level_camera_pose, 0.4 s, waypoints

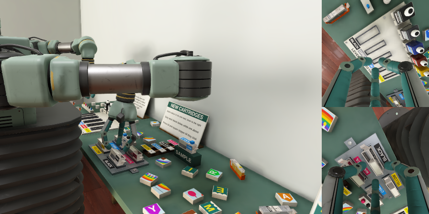R -125 326 707, -13 99 -8, -89 -8 45, 45, tips 0 -31 147, 26 15 147, -26 15 147. L -345 261 1131, 0 100 0, 83 0 55, 17, tips 0 16 147, 14 -8 147, -14 -9 146. Base. Camera 390, 1 26 97, 100 -5 0
R469582427487599492411492545045t500500500i500500500m500500500 L414565533500600500583500555017t500500500i500500500m500500500 B500500500

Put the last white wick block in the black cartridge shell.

R472583426475595485413485547046
